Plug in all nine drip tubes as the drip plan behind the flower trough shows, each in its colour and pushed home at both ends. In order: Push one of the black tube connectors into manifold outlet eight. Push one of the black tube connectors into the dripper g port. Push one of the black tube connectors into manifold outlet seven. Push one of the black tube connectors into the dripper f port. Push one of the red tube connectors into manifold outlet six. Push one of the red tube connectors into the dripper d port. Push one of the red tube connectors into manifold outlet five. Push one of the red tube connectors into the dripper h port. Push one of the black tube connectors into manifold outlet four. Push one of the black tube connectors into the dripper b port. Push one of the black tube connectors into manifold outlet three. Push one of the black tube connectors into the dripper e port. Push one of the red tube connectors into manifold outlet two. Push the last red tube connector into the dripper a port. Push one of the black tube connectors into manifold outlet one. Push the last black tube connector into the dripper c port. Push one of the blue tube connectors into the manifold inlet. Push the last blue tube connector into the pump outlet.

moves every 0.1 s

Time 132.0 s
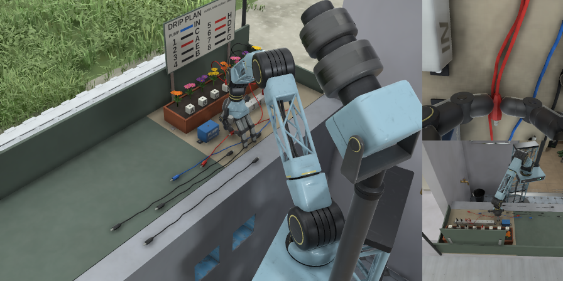C541 R526838649496600491573497432007t500489658i530597675m500519658r470596676e550700564

Rt500495499i500520489m500495499r500520489
Rt500487501i500520489m500503502r500519489
Rt500486501i500519488m500504502r500516489
Rt500488500i500517486m500506502r500513490
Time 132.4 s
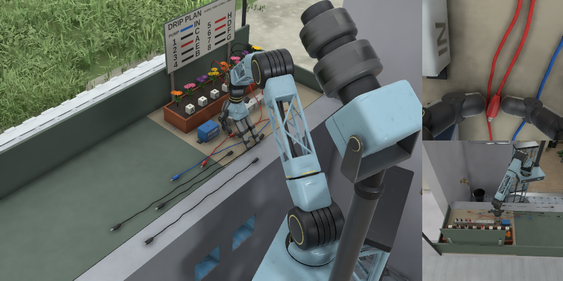C541 R527840649496600491574497432020t500478659i530617663m500521660r470616664e549701564

Rt500495499i500515486m500503501r500510492
Rt500499499i500512488r500507494
Ri500502498
R500496500t500501500
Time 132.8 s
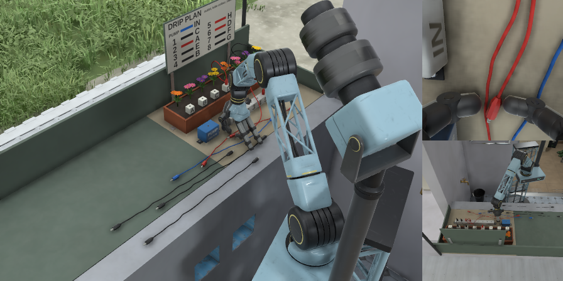C541 R527840648493599492573500432025t500475658i530627655m500523660r470623659e551701564

R501495500i500499501r500502498
Ri500498501
hold
Ri500501499
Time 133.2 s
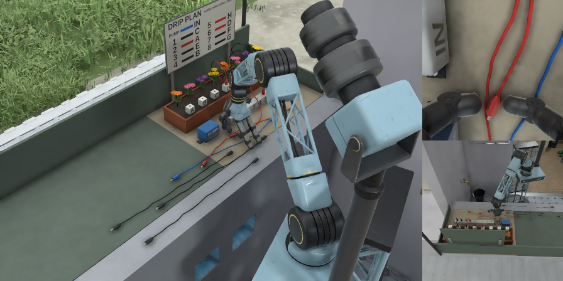C541 R527839648493599492573500432024t500475658i530621660m500523660r470622659e552700564

Ri500505496
Ri500505496
Ri500502498
hold
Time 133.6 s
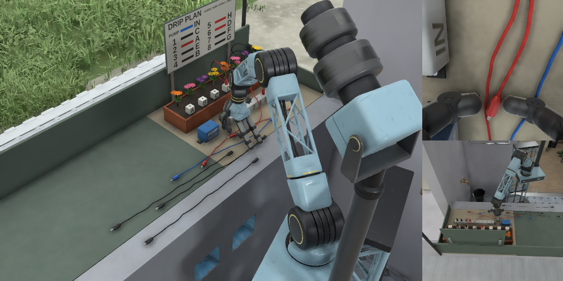C541 R527839648493599492574500432024t500475658i530624657m500523660r470622659e552700564

hold
R503499494500505500500i500502498
R506499489500509500500
R508499487500507500500
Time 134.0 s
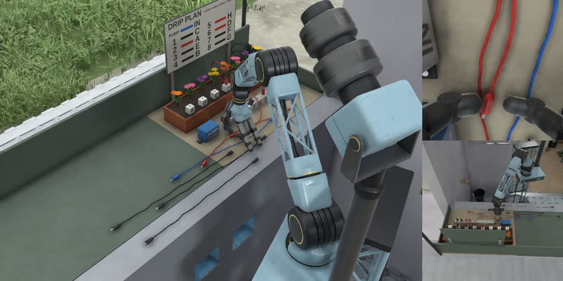C541 R529839645492599493568500427024t500475658i530622659m500523660r470622659e552698562

R508500489
R508500491
R508500492
R505500495
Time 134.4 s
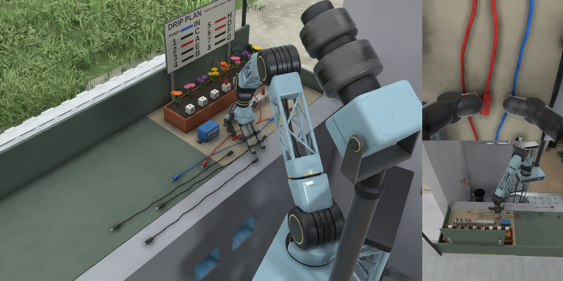C541 R532839642492599493567500426024t500475658i530622659m500523660r470622659e553695560

R501500499
R497499503
R495499506
R496500505
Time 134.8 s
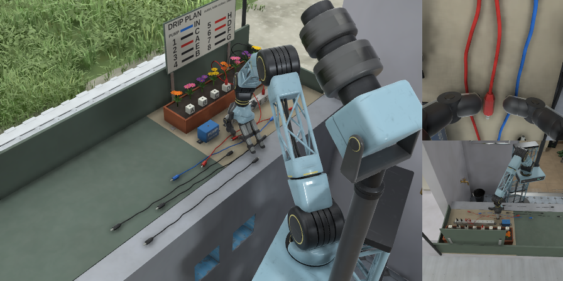C541 R531839643492599493567500426024t500475658i530622659m500523660r470622659e553696560

hold
hold
hold
R499502499500502500500i500502498m500498499r500502498
R498504499500503500500t500503499i500501499m500495498r500500499
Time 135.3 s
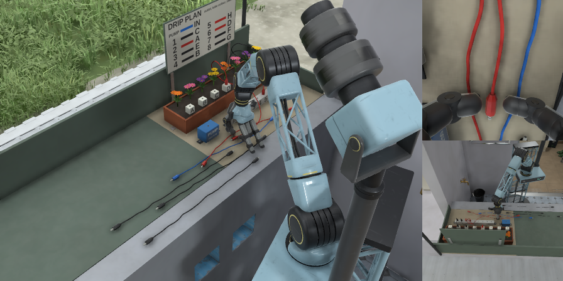C541 R530839643492599493567500425024t500475658i530622659m500523660r470622659e552696561

R498506499t500501499i500502498m500498499r500502498
R499506500t500504498i500501499m500495498r500501499
R500504500t500500501i500503498m500502501r500505496
Ri500503498
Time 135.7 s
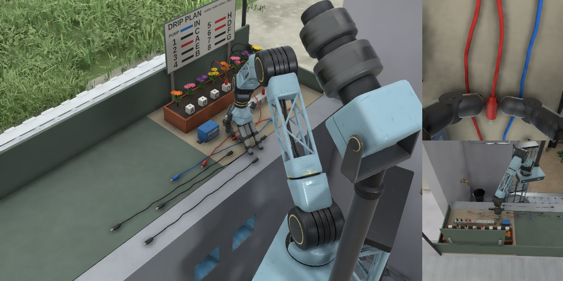C541 R530841643493599493565499424018t500477657i530622659m500519658r470620661e551697561

hold
Rt500501501i500502498m500499501r500502498
Rt500504501m500496501
Rt500505500
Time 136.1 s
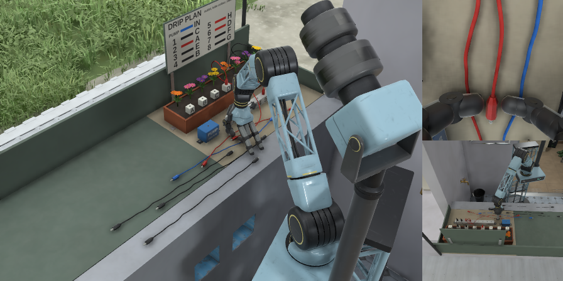C541 R530841643492599493565500424019t500477658i530624658m500520660r470624657e551697561

Ri500501499m500495500
Rt500504500m500495500
Rt500503500m500495500
Rt500499500m500499500
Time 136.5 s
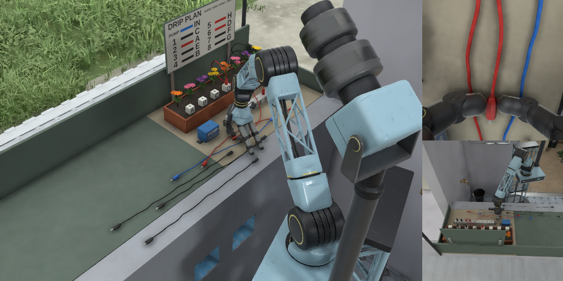C541 R530841643492599493565500424011t500481658i530624658m500515660r470624657e551697561

Rt500506497i500499501m500490495r500497503
Rt500513493i500496504m500480488r500493506
Rt500518490i500492507m500473482
Ri500490508r500492506
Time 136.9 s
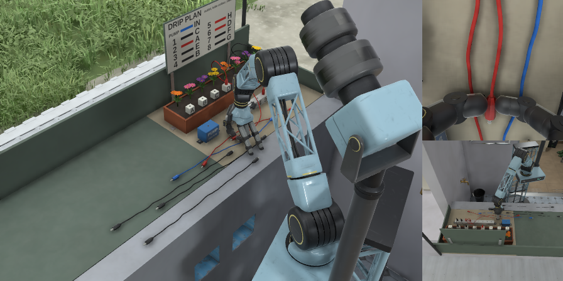C541 R530841643492599493565500424007t500482657i530623659m500512659r470619662e551697561

Rr500492506
Rt500517490i500491507m500474483r500492506
R499502500r500492505
Rr500492505
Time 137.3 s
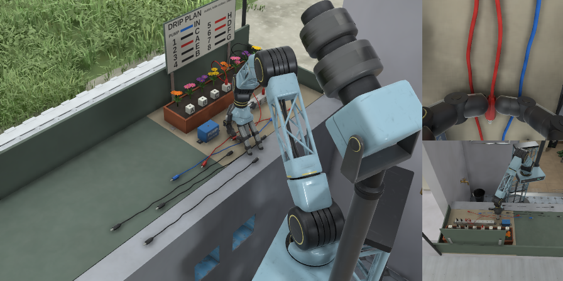C541 R530841643493599492565499424006t500483657i530620661m500512659r470613666e551698561

Ri500492506r500492505
Rr500492505
R499501501
R500492503502500501500e507494497
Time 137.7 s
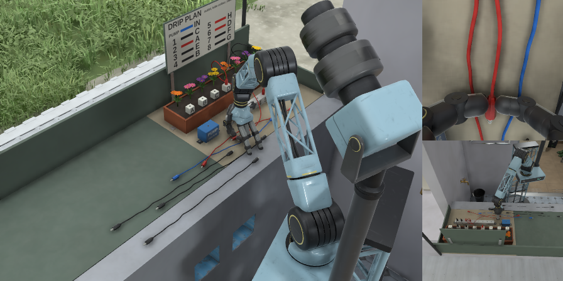C541 R530841643493599492565498424006t500483657i530619662m500513659r470610668e551698562

R502479506503499501500i500492506r500492505
R504463508508496498500t500517490i500492505r500492505
R504450509514493495500i500492505r500493504
R500440512518491492500i500492505
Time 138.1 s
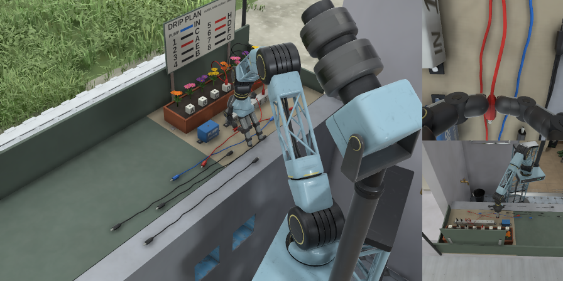C541 R531828647497600502570504428006t500483657i530608669m500513660r470601674e551690553

R497435515520490491500i500492505e490468455
R491435518520490490500i500492505e490472457
R486436518520490490500
R480438520520491491500
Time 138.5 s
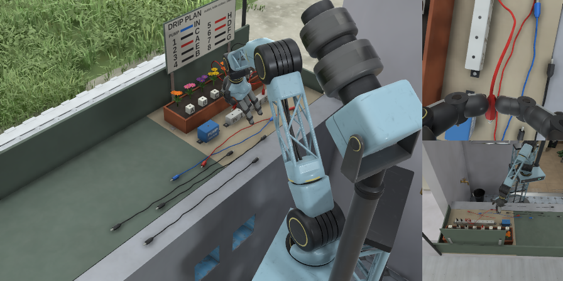C541 R529801654507595530580512442006t500483657i530600675m500513660r470598675e547678536

R477440522520491492500
R480442528520491493500i500500499m500473482r500499500
R488447535520491493500
R502456545520491494500e496500497
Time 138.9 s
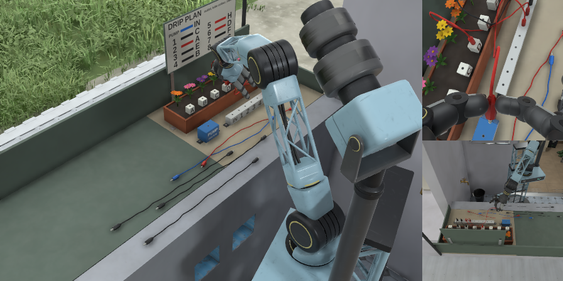C541 R522777667511582556589517457006t500483657i530598675m500513660r470597675e542674526

R515468553519491495500i500497501r500497501
R529480557518490496500
R535490557518490496500
R540498556518490497500
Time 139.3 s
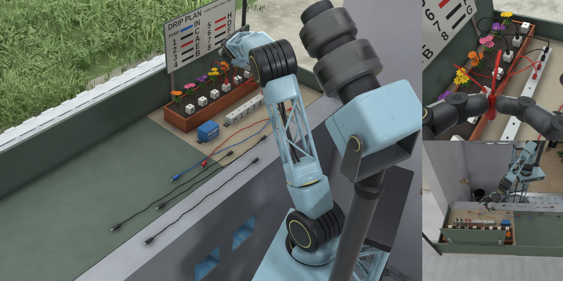C541 R531767690507565575595520475006t500483657i530596676m500513660r470595676e544677532

R542503555518489497500
R545506555517489497500
R544507554516489498500e522524542
R542509554515489498500e526528545
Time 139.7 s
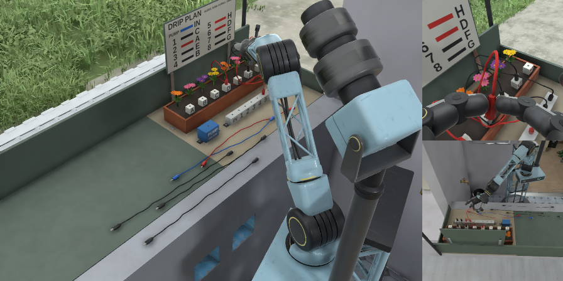C541 R549768713497547588598519494006t500483657i530595676m500513660r470594676e551685547

R540511554514489498500e529533547
R537512555513488498500e532539549
R535515556513488498500
R529517552512489498500
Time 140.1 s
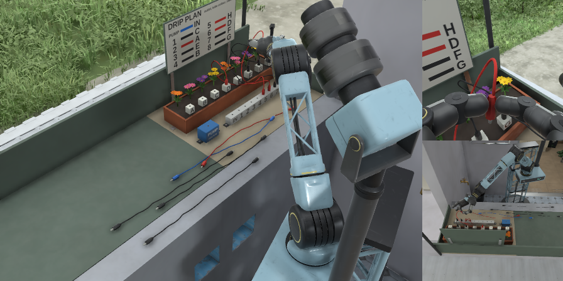C541 R564772735483531594598514513006t500483657i530595676m500513660r470594676e565700567

R523518547510491498500
R518516543509491498500
R515518538508492498500e530552533
R513522534508493498500e534552529
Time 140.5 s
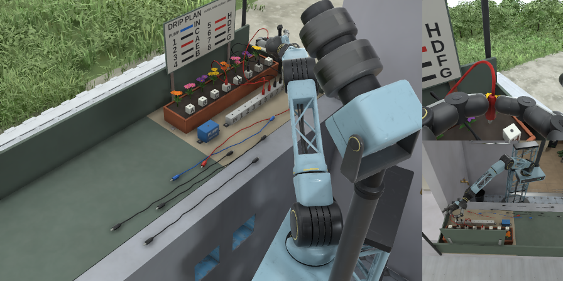C541 R572779754472521594596508527006t500483657i530595676m500513660r470594676e577721582

R512521531508493498500e535555525
R512526527507493498500e528560524
R510537521507493498500
R506542513506494499500
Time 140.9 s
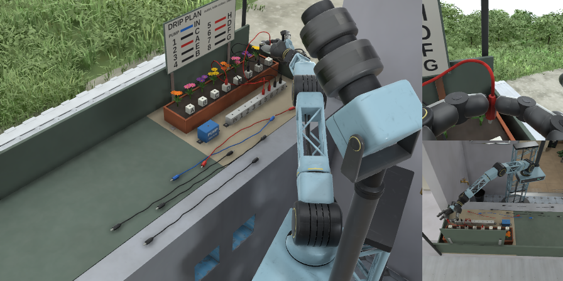C541 R576790765463513592593502537006t500483657i530595676m500513660r470594676e588744592

R503536506504497500500
R502524502
R500511500501500500500
hold
